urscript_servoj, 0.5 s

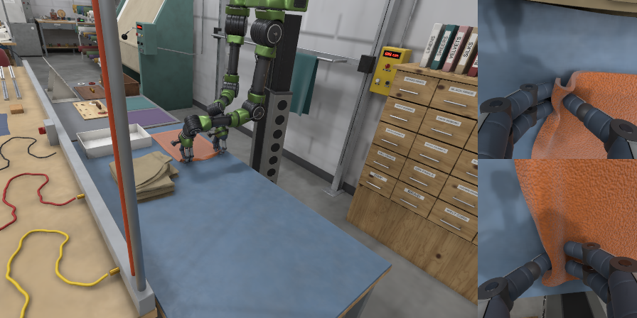R joints -59 1 90 30 -67 124, 261 167 18, 2 -4 -100, 32 -95 4, 11, tips 0 -13 145, 12 15 146, -12 15 146. L joints 13 -2 92 40 -86 95, 463 235 18, 1 -1 -100, 32 -95 1, 9, tips 0 15 145, 12 -11 147, -12 -11 147. Torso joints 730. Base. Camera 677 1522 737, -33 -82 -47, -94 33 8
servoj([-1.0266, 0.0105, 1.5719, 0.5312, -1.1742, 2.1603]) # right
rq_move(233) # right
set_thumb([0.000, -0.013, 0.145]) # right
set_index([0.012, 0.015, 0.146]) # right
set_middle([-0.012, 0.015, 0.146]) # right
servoj([0.2265, -0.0322, 1.6107, 0.7049, -1.5090, 1.6505]) # left
rq_move(237) # left
set_thumb([0.000, 0.015, 0.145]) # left
set_index([0.012, -0.011, 0.147]) # left
set_middle([-0.012, -0.011, 0.147]) # left
set_torso([0.730])
set_base([0.000, 0.000, 0.0000])

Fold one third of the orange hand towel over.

servoj([-1.0173, 0.0040, 1.5724, 0.5382, -1.1740, 2.1484]) # right
rq_move(255) # right
set_thumb([0.000, -0.005, 0.146]) # right
set_index([0.012, 0.009, 0.147]) # right
set_middle([-0.012, 0.009, 0.147]) # right
servoj([0.2164, -0.0293, 1.6018, 0.6988, -1.4995, 1.6561]) # left
rq_move(255) # left
set_thumb([0.000, 0.014, 0.146]) # left
set_index([0.012, -0.002, 0.147]) # left
set_middle([-0.012, -0.007, 0.147]) # left
set_base([0.000, 0.000, 0.0003])
